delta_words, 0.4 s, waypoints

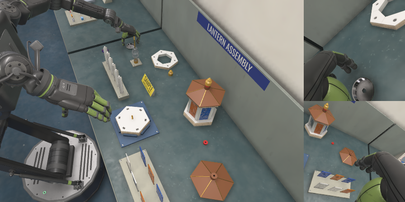R -184 530 364, 0 100 0, 100 0 10, 96, tips 15 -12 123, 21 106 124, 4 106 125, -13 107 122, -28 104 102. L -135 930 1172, -1 100 0, -94 -1 -34, 76, tips 15 -1 125, 24 -92 126, 6 -92 125, -10 -40 66, -21 -39 59. Base. Camera 1731, 0 80 61, 100 0 0

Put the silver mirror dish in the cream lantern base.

R left 1 near 1 tipaway 0 L left 3 down 26 away 3 tipaway 0 close 1t500500500i500500500m500500500r500500501l500501500 B500500500
